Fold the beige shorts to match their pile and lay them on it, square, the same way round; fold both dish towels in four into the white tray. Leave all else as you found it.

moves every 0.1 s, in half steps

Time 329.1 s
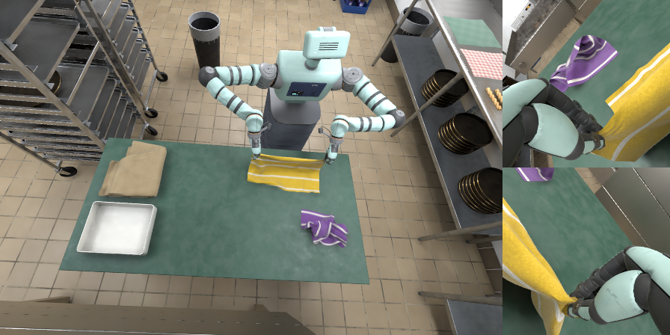C563 R520747391500600500508500400000t512532605i518543606m504542606e461686461 L612747388500600500503500600000t513468605i518457606m505458605e686705428

R499462463500498500500 L500464466
R501462461 L501462461
R499460460497496500500 L500460458
R499458457497494500500 L500458458
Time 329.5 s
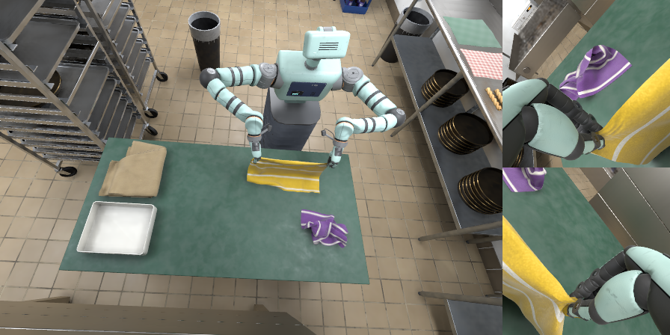C563 R520739382500600500510500401000t512532605i518543606m504542606e463685457 L611739379500600500503500600000t513468605i518457606m505458605e684702426

R499456457500496500500 L500456458
R501456457500496500500 L499456457
R500454456497494500500 L500456456
R499456457499494502500 L500456456
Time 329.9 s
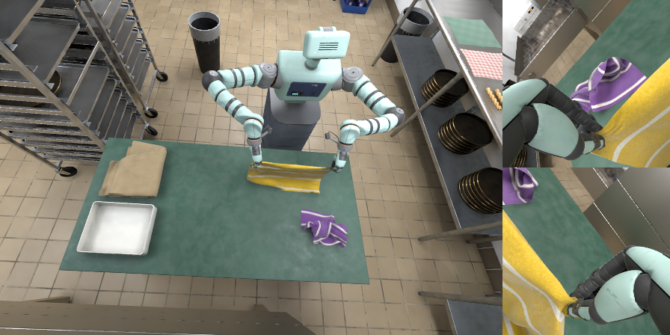C563 R519730372500600500514500401000t512532605i518543606m504541606e466684452 L611730369500600501503499600000t513468605i518457606m505458605e680698424

R499456457500496500500 L499456457
R500456458498496499500 L500456458
R501458461497494500500 L501458461
R499460463499494502500 L501458464
